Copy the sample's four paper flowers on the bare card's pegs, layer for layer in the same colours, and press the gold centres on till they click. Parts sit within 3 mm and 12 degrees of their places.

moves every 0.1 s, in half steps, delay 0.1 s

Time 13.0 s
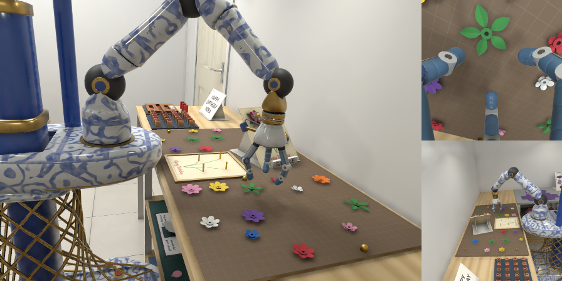C519 R544584435500600500598500521068t500458647i536521647m464521647e485472464

R483500509500532500500
R485498508500526500500
R485498508500522500500
R489500506500516500500
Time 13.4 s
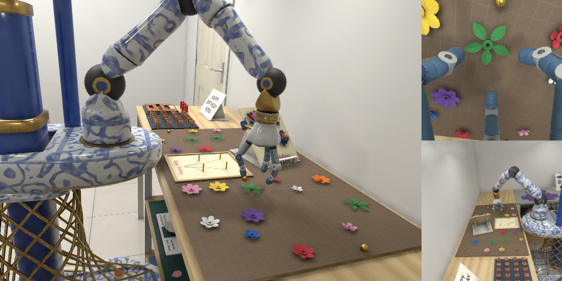C519 R541584437500600500600500499068t500458647i536521647m464521647e483471466

R492502503500510500500
R496500502
hold
hold
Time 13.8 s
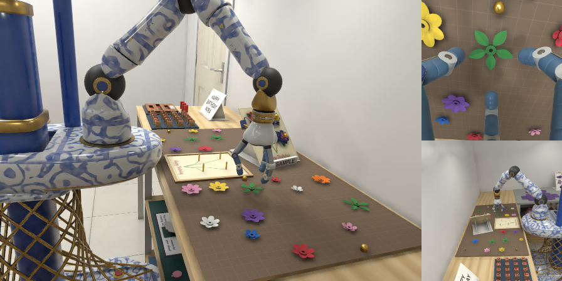C519 R539584438500600500600500493068t500458647i536521647m464521647e482470467

hold
R500506500
R500512497
R501522496
R501530496500502500500
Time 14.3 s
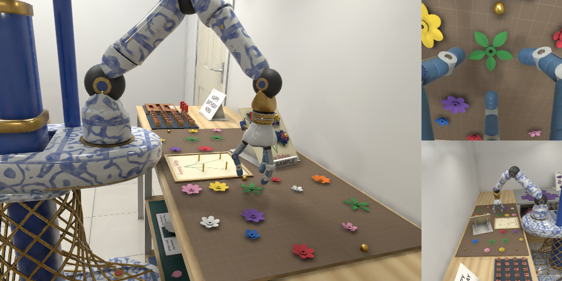C519 R539586438500600500600500493068t500458647i536521647m464521647e484472467

R500534497
R499534499
R500526500
R500516500
